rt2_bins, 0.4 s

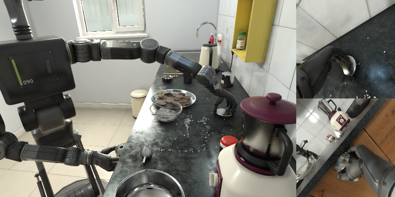R 364 220 854, 3 100 -9, 100 -3 0, 68, tips 15 6 124, 21 88 125, 4 89 125, -12 89 121, -28 89 109. L 503 714 928, -1 -1 -100, -50 -86 2, 72, tips 14 -2 124, 22 -89 125, 4 -89 125, -13 -82 121, -28 -84 109. Camera 980 -40 1410, -76 50 -42, 57 82 -6

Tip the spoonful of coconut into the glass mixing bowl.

0 128 128 128 128 128 128 114 128 128 128 128 128 128 128 128 128 128 128 128 128 128 128 113 91 128 128 128 128 104 128 128 128 128 128 128 128 128 128 128 128 128 128 128 128
